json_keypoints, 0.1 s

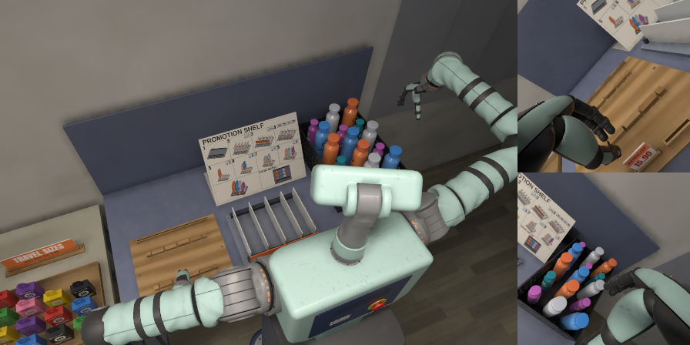R 396 -482 503, -24 7 -97, 97 -8 -24, 81, tips 13 -10 103, 18 89 104, 3 90 105. L 272 350 102, 7 0 -100, -100 1 -7, 14, tips 12 -26 104, 20 -52 105, 6 -52 105. Base. Camera -278 297 1348, 58 -22 -79, -37 -93 -1
{"right": {"points": [424.2, -490.6, 619.1, 347.2, -477.6, 515.0, 444.5, -485.7, 490.7], "thumb": [12.6, -10.4, 103.3], "index": [17.8, 89.0, 104.3], "middle": [3.4, 89.6, 105.3]}, "left": {"points": [263.9, 349.9, 221.8, 255.6, 349.7, 100.9, 289.1, 349.4, 103.3], "thumb": [12.3, -26.0, 104.4], "index": [19.9, -52.3, 105.3], "middle": [5.6, -52.3, 104.9]}, "base": [0.0, 0.0, 0.000]}

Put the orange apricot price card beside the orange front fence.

{"right": {"thumb": [12.6, -10.3, 103.3]}, "left": {"points": [263.8, 349.8, 219.6, 255.3, 349.5, 98.7, 289.2, 349.1, 101.1], "thumb": [12.3, -25.5, 104.0], "index": [19.9, -52.7, 105.1], "middle": [5.5, -52.9, 105.0]}, "base": [0.0, 0.1, 0.000]}
